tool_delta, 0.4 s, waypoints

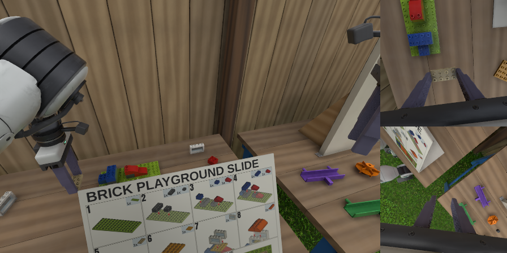R 347 229 287, 0 100 0, 50 0 86, 38. L -370 463 379, 0 100 0, 31 0 -95, 63. Base. Camera 552, 0 56 83, 100 0 0

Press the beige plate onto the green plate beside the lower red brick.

R500500500500500500500 L642475490499500502490
